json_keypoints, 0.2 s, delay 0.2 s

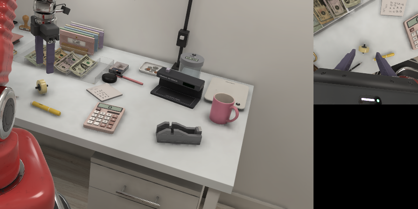R 282 482 120, 0 0 -100, 19 -98 0, 74. Camera -38 -799 784, 46 72 -51, 88 -46 14
{"arm": {"points": [282.3, 482.5, 240.1, 273.2, 528.2, 120.1, 290.6, 436.3, 120.2]}}

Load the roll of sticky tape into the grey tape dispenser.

{"arm": {"points": [277.8, 487.2, 221.0, 268.7, 532.9, 101.0, 286.1, 441.0, 101.1]}}
